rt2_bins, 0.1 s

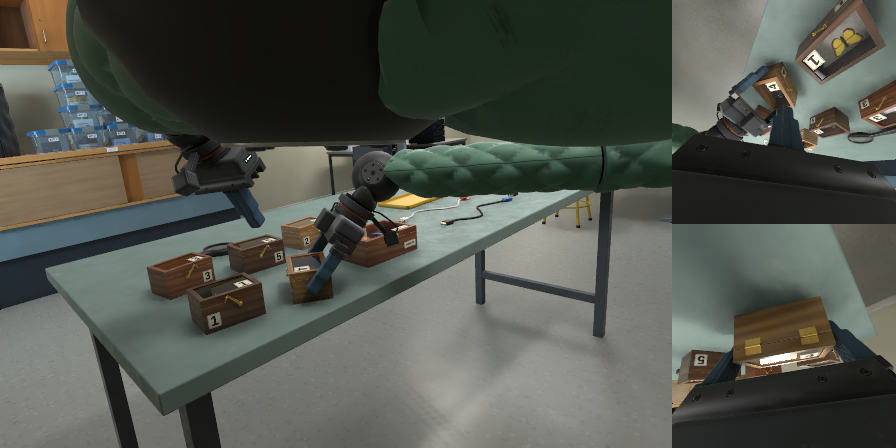R 1059 275 32, 27 58 -77, -91 42 0, 107. L 1045 370 156, 13 -46 -88, 89 45 -10, 0. Camera 423 628 298, 81 -53 -24, -57 -82 -9

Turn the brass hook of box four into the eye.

0 128 128 128 128 128 128 0 128 128 128 128 128 128 254
